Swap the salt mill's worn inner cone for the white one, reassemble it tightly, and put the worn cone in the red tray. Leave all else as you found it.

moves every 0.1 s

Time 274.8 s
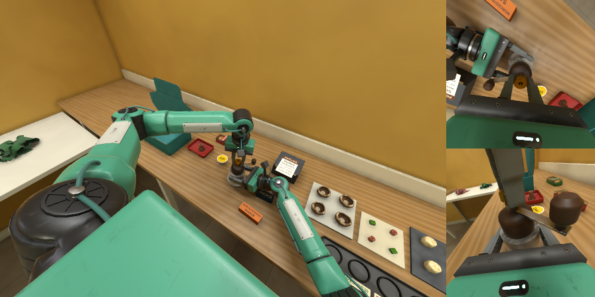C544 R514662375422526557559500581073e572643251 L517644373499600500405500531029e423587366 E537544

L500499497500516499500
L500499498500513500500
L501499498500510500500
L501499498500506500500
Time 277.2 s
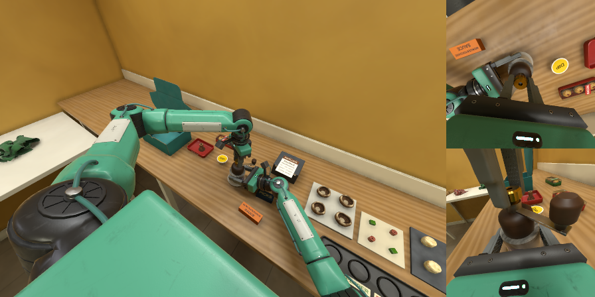C544 R514662375423526558560500580073e572643251 L517644373500600500466500594029e423584366 E537544

hold
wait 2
L501499498500501500521
hold
hold
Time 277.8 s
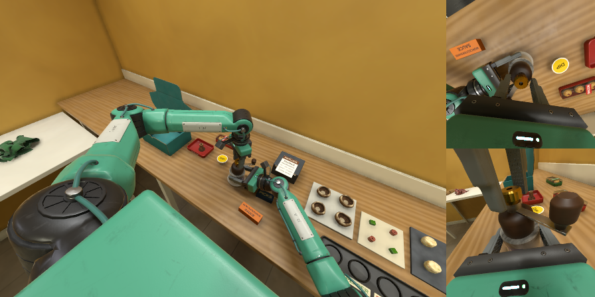C544 R514662375422526557559500581073e572643251 L517644373500600500466500594050e423585366 E537544

hold
L499493498
L499485498
L500475498501500500500
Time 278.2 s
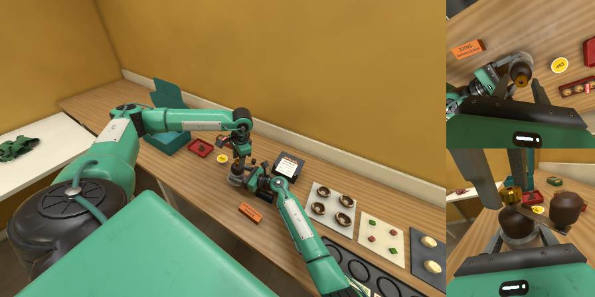C544 R514662375422526557559500581073e572643251 L517641372500600499467501594050e423584367 E537544

L500468498501499500500
L500467497502494498500
L499470495505485495500e492486500
L497473492507476492500e485489497
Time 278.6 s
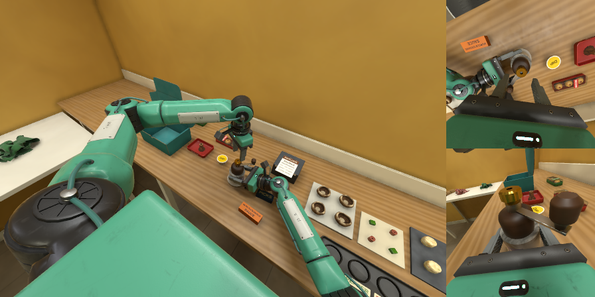C544 R514662375422525557559500581073e572643251 L517629372503600503457498590050e421579367 E537544

L496473491507470488500
R500492498 L496475490506468485500
R500485498 L496476490506467484500
R501476496 L496476489505467483500
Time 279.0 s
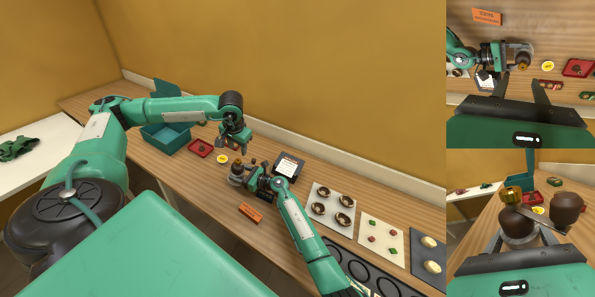C544 R514661375422526557559500581073e573643251 L515619369518597517422503563050e412576364 E537544

R502472492 L497476489503467481500
R503472488 L497477489502468480500
R503471485 L496478489500469479500
R504470481 L496480490499472480500
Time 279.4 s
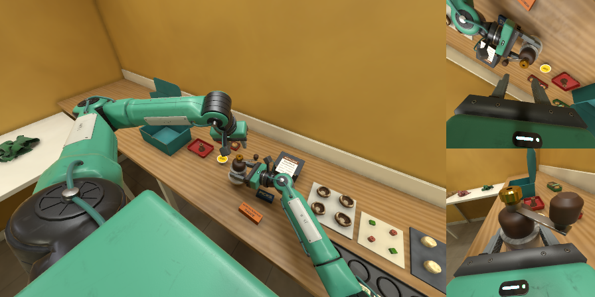C544 R515651371422526557559500581073e579643249 L513610365533589532406527522050e404575360 E537544

R505465476 L497482492499477482500
R506464474 L498487493499483486500
R506466475 L499490494499488490500
R504472479e511501492 L499494496499493494500
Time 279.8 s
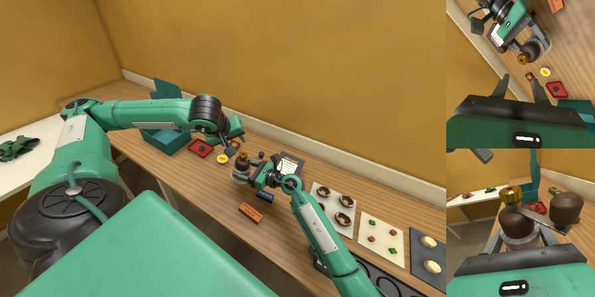C544 R517638362422526557559500581073e588642244 L512604363541582540411546497050e399574358 E537544

R503479484
R502487490
hold
R500496498
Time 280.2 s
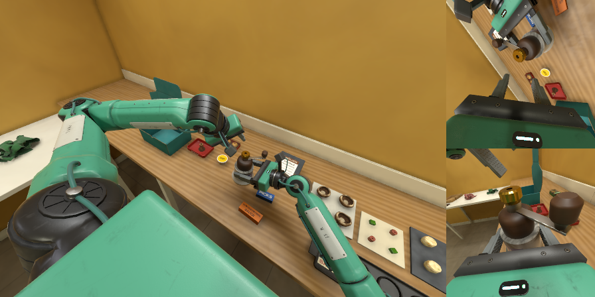C544 R517632358422526557559500581073e590643241 L512604363542581541413548494050e398574357 E537544

hold
R500496498
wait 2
B502506500
B505517500
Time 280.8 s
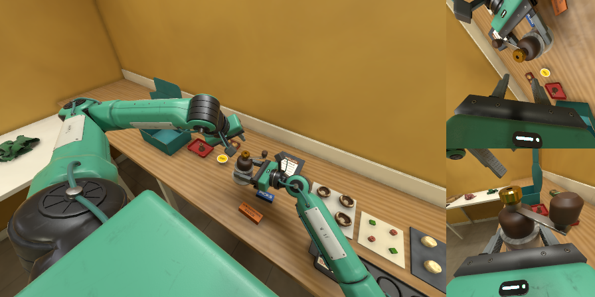C544 R517632358422525557559500581073e590643242 L512604363542581541412548494050e398574358 E537544

B510530500
B513541500
B516550499
B518557499
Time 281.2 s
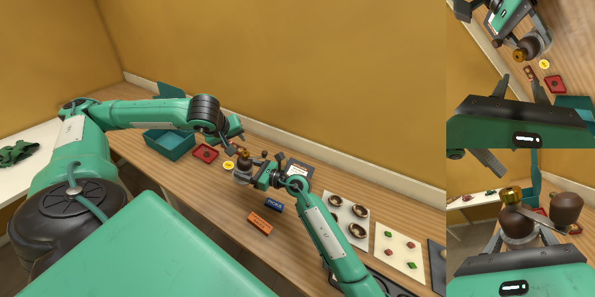C544 R517632358422526557559500581073e589642242 L512604364542581541412548494050e398574358 E537544

B520561499
L500498497 B520563500
B520563500
B519560500
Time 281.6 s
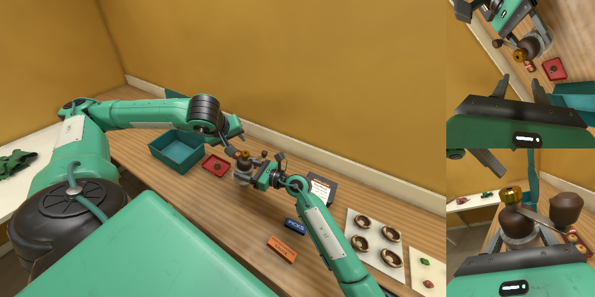C544 R517632358422526557559500581073e590642242 L512604363542581541413548494050e398574357 E537544

B518554499
B515547499
L502497496501500500500 B512537500
B508525500
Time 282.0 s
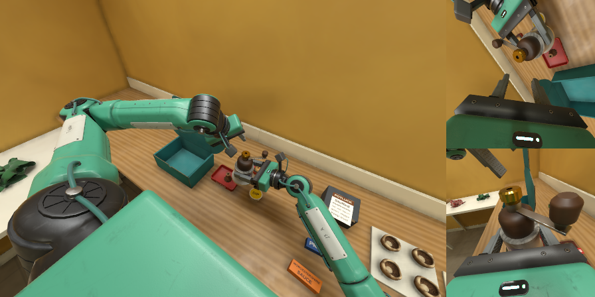C544 R518632357422526557559500581073e591643240 L512604362542581541413548494050e399574356 E537544

B504512500
L502498495
hold
hold
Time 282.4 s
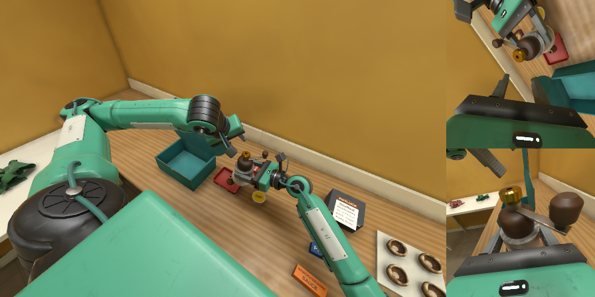C544 R518632357422525557559500581073e590643241 L512603363542581541413548495050e399574358 E537544

hold
hold
hold
hold
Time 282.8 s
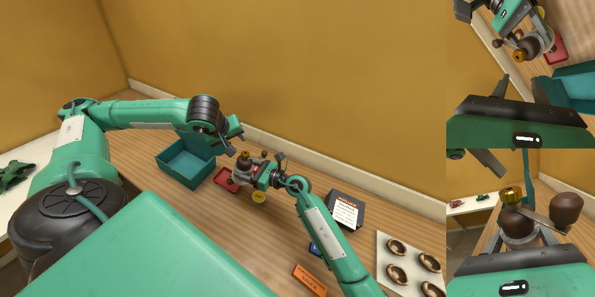C544 R517632358422526557559500581073e590642241 L512604363542581541413548494050e398574357 E537544

hold
R509499503501503500500
R517501511500507500500
R528504519500511501500
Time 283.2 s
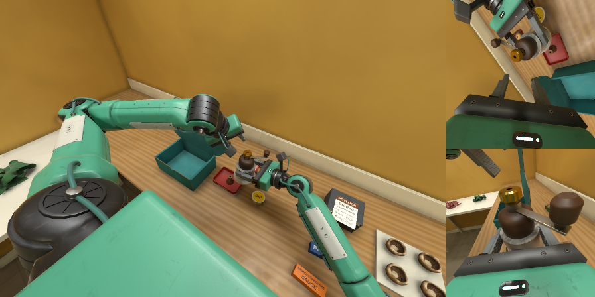C544 R520633360425526561563500578073e590642241 L512604363542581541413548494050e398574357 E537544

R535506523500514501500
R543508527501516500500 L500499498
R547508530501518500500
R549508531500519500500
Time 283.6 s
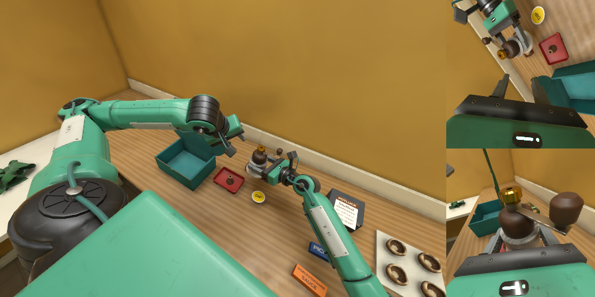C544 R537638372440526576578500562073e591642241 L512604363542581541413548494050e398574357 E537544

R548508531500519501500
R549508531501518500500
R549508530501518500500
R550508530500519500500
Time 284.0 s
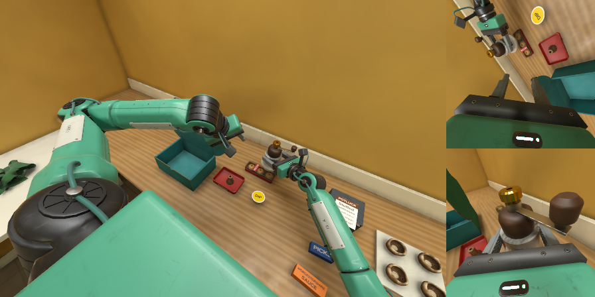C544 R558643385462526589592500540073e588642244 L512604363542581541413548494050e398574357 E537544

R547509528500519500500
R542510525501516500500
R535511520501513500500
R526510514501510500500
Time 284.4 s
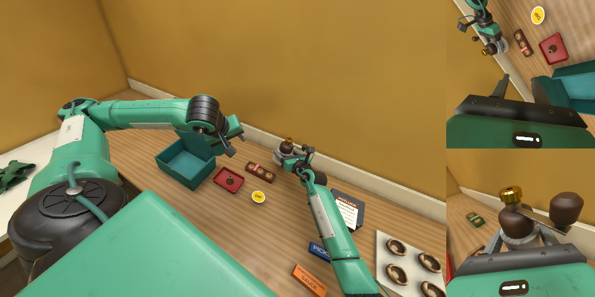C544 R575649396483526595598500518073e583640250 L512604363542581541413548494050e398574357 E537544

R518509509500508500500
R513509506500506500500
R511510505501504500500
R508513503501503500500
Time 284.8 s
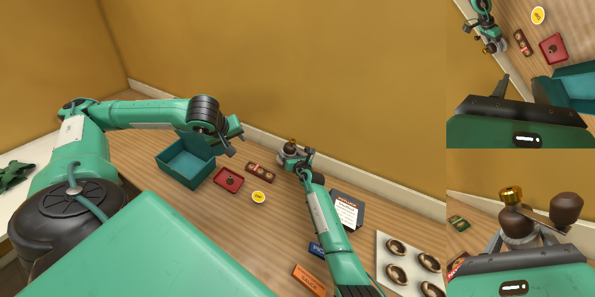C544 R582655400491526596600501509073e580639254 L512604363542581541413548494050e398574357 E537544

R506514501
R502512499
R501508498
R499504497
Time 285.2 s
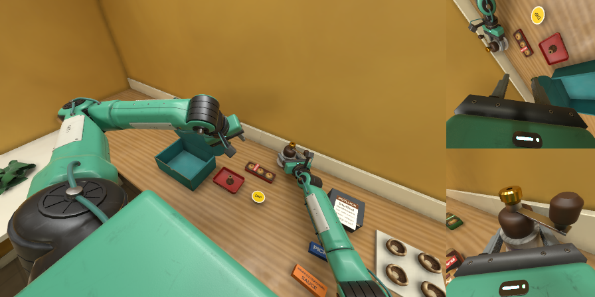C544 R583662401493526596600501507073e581638255 L511604363542581541413548494050e398574357 E537544

R499500497
hold
hold
R500497498
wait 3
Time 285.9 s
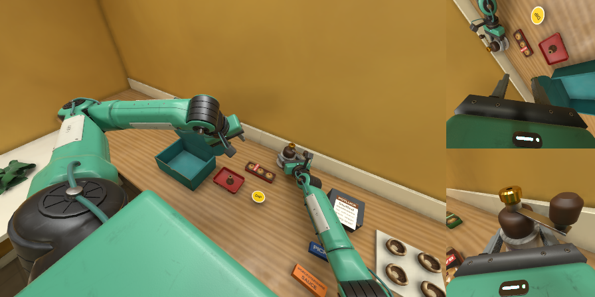C544 R583662401493526596600500507073e582637255 L512604363542581541413548494050e398574357 E537544

R500498498500500500529
hold
hold
hold
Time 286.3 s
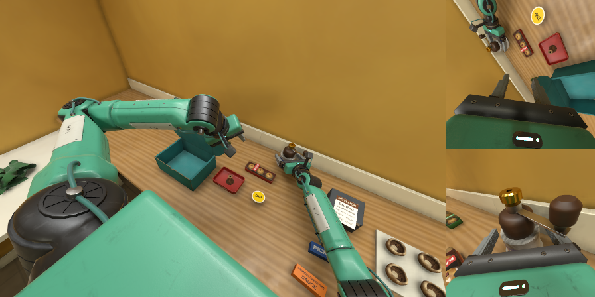C544 R584662401493526596600500507102e582637256 L512604363542581541413548494050e398574357 E537544

hold
R500498491
R500497482
R501495471
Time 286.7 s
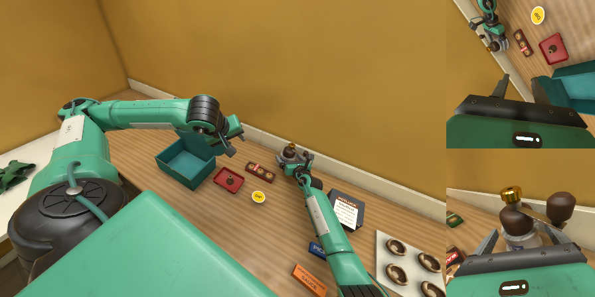C544 R584662398493526596600500508102e581640252 L512604363542581541413548494050e398574357 E537544

R503490462
R505485458500501500500
R504480459
R501478458
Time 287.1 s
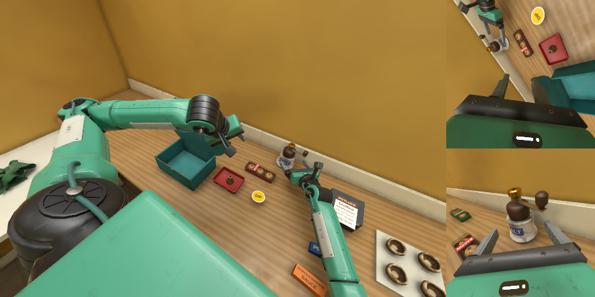C544 R585656382494526596600500507102e577650237 L512604363542581541413548495050e398574358 E537544

R498478454
R497478449
R496478448
R497481453
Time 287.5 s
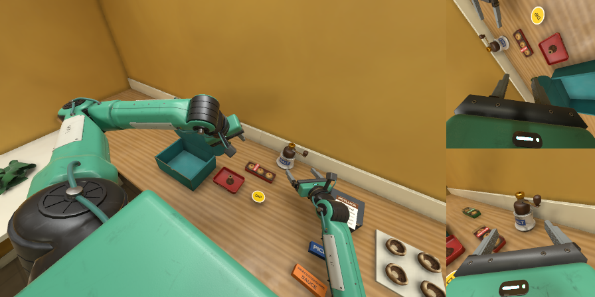C544 R583648363494526596600500507102e574657220 L512604363542581541413548494050e398574358 E537544

R497484461
R498488471
R498492481
R498495490
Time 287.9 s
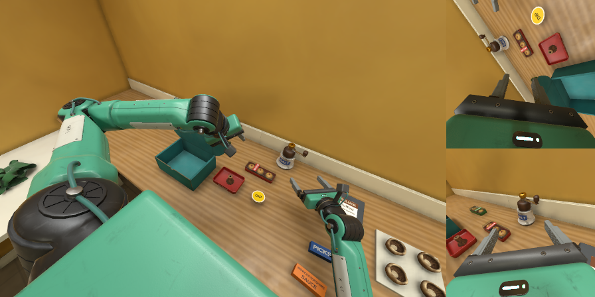C544 R582643350493526596600500507102e573659210 L512604364542581541413548494050e398574358 E537544

hold
R500499498
hold
hold
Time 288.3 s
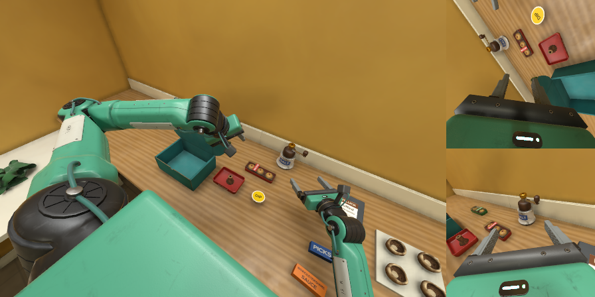C544 R582642349493526596600500507102e573659209 L512604364542581541413548494050e398574358 E537544

hold
hold
hold
hold
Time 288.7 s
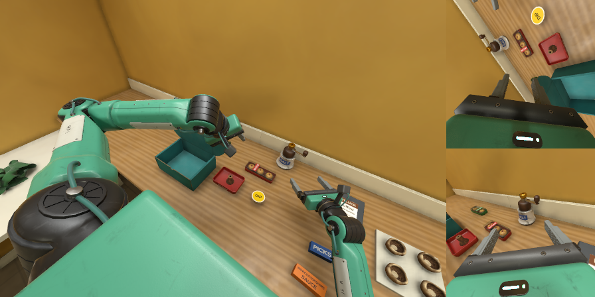C544 R582642349493526596600500507102e573659209 L512604364542581541413548494050e398574358 E537544

done
